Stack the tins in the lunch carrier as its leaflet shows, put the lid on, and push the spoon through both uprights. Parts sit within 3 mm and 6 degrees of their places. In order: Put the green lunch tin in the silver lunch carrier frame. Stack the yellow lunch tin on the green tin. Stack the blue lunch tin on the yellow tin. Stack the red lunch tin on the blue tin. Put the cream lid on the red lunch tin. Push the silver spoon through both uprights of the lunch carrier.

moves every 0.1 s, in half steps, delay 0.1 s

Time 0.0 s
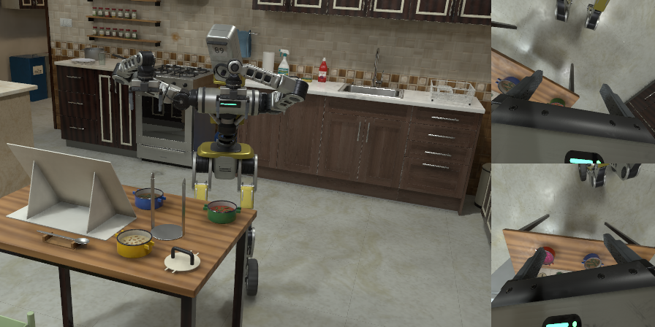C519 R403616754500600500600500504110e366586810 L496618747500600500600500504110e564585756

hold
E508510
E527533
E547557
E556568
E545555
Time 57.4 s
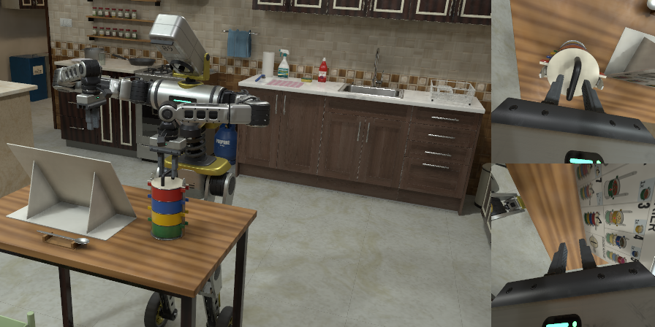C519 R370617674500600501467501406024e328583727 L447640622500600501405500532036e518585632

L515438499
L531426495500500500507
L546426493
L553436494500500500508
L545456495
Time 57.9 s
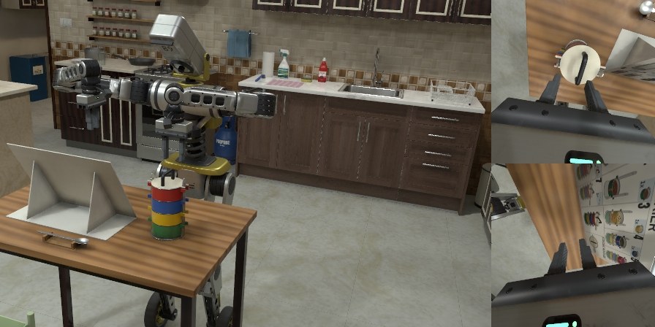C519 R370617674500600501467501406024e328583727 L453623621500600501405499532046e524577634

L532476497497500499500
L517490498
hold
hold
hold
B498500504
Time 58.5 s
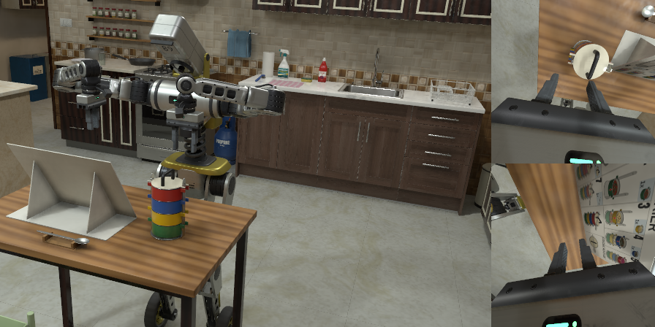C519 R370617674500600501467501406024e328583727 L461617621500600500405500532054e530575637

B494500512
B489500521
R503498501498500501500 L503500501 B485500529
L503500501 B481499536
L503500501 B477499544
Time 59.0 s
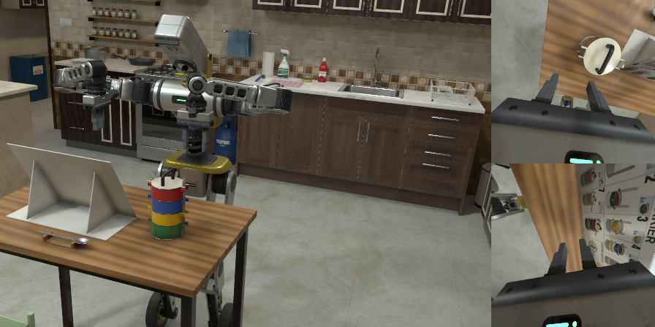C519 R377617672500600500474500403024e330583724 L471617626500600500403500525054e537575645

R500500500 B474499551
B471498557
B468498562
B465498568
B463498572
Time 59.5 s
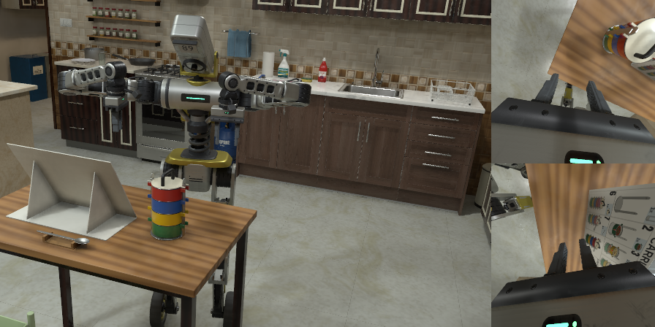C519 R395617672500600500496500400024e338583713 L497617648500600500400500504054e557575678

L502500502 B461497575
R500500500 B460497578
B460497580
B459497580
B459497580
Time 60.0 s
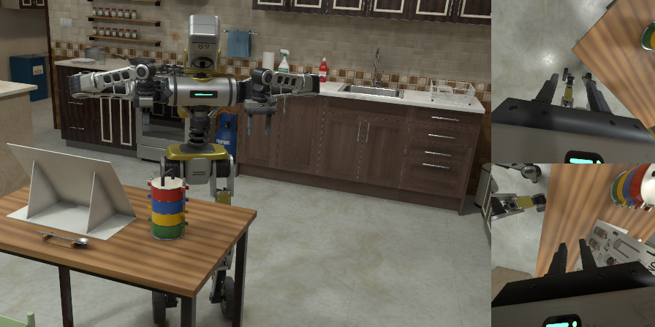C519 R421617678500600500526500403024e353583700 L525617686500600500403500474054e573575732

B459497579
B461497577
B462497574
B464498571
B466498566
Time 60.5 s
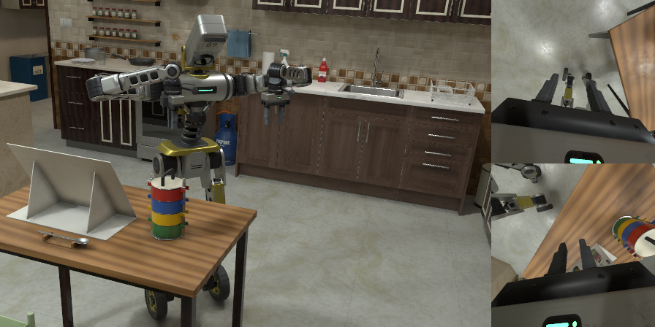C519 R443617692500600500553500415024e372583692 L540617730500600500416500446054e572575789

B469498561
B472498555
L499500497 B475499549
B478500542
B482500535
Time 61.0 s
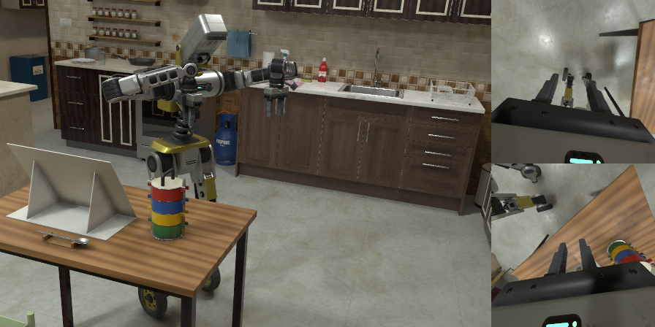C519 R455617706500600500570500429024e387583691 L543617764500600500429500429054e560575830

R498500499 B487499527
L500500497 B491499518
L498500496 B495500509
L500500497 B500501503
R500502500 B506500502
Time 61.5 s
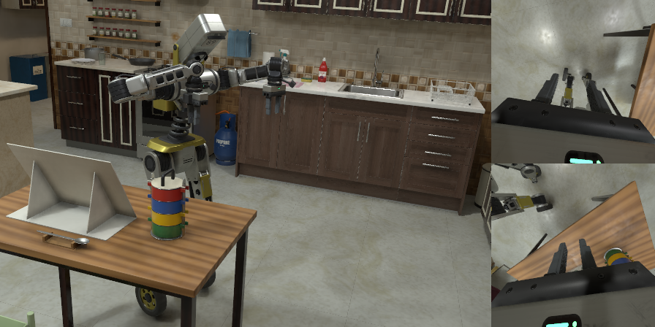C519 R459617711500600500575500434024e393583691 L541617775500600500435500424054e553575845

B512500504
B519500506
B526500508
B532500510
R501500499 B538501512
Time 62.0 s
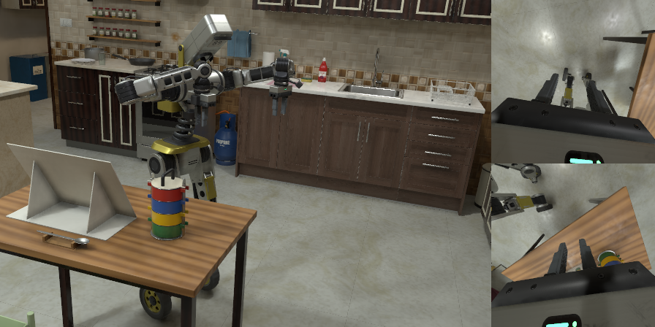C519 R469617705500600500577500436024e401584685 L550617771500600500436500423054e558575842

B543501514
B548501516
B553501518
B558501519
B561501519
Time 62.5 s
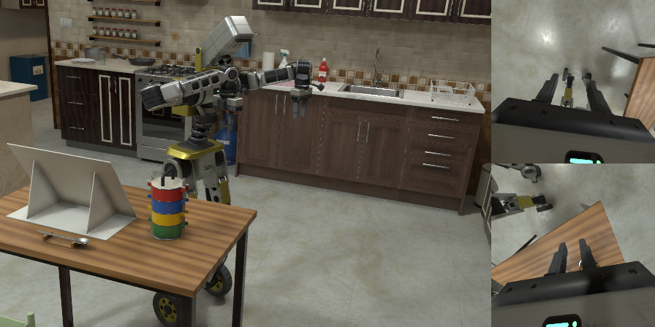C519 R496617691500600500580500441024e428584668 L573617761500600500441500419054e576575833

B564501520
B567501521
L501500501 B569501522
B570502523
B570502523
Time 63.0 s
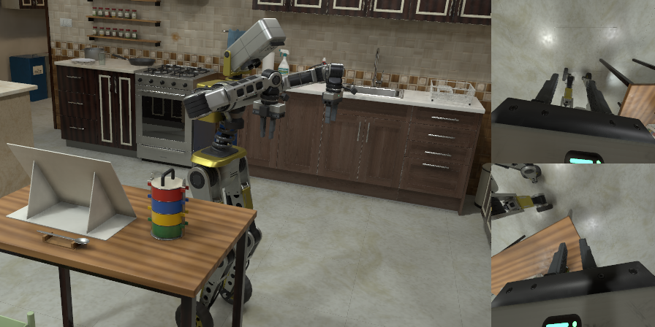C519 R535617673500600500585500447024e469583645 L606617750500600500448500415054e603575822

R501500502 B570501523
B570501522
B569502522
B566502521
B563501520
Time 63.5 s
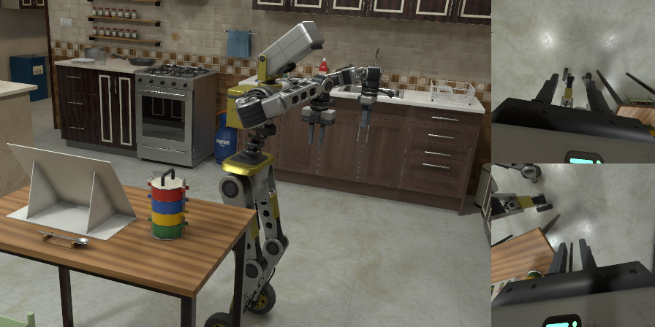C519 R578617658500600500589500455024e514583624 L642617741500600500456500410054e632575812

B560501519
B557501519
L500500500 B553501517
B548500515
R497500499 B542500514
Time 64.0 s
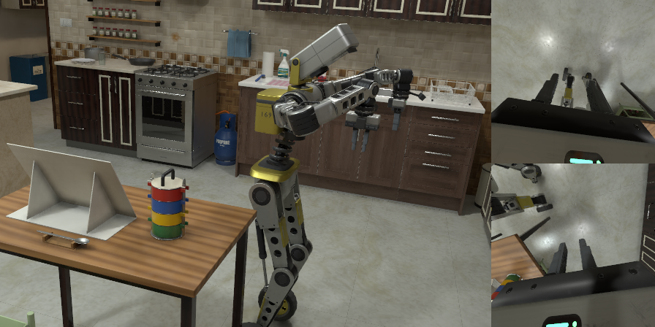C519 R614617649500600500592500462024e554583610 L672617736500600500462500407054e658575807

B536500512
B531501510
B525501508
B518500506
B511500503
